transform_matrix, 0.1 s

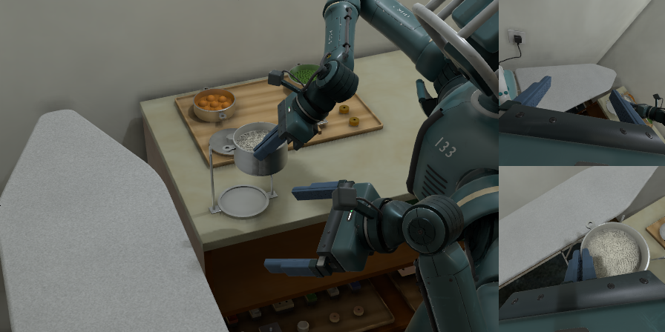R 433 -129 255, 67 6 -74, 7 -100 -1, 5. L 363 313 450, 84 -37 -40, -27 -92 28, 110. Base. Camera 333 1161 1199, 8 -79 -60, -100 -8 -2
right matrix: 0.736 0.071 0.673 0.433 0.043 -0.997 0.057 -0.129 0.676 -0.013 -0.737 0.255; gripper: 0.005
left matrix: 0.468 -0.266 0.843 0.363 0.134 -0.921 -0.365 0.313 0.874 0.284 -0.395 0.450; gripper: 0.110
base: 0.000 0.000 0.000

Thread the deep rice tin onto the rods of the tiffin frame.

right matrix: 0.735 0.070 0.674 0.450 0.045 -0.998 0.055 -0.165 0.677 -0.010 -0.736 0.255; gripper: 0.000
left matrix: 0.467 -0.267 0.843 0.362 0.133 -0.921 -0.365 0.312 0.874 0.283 -0.395 0.450
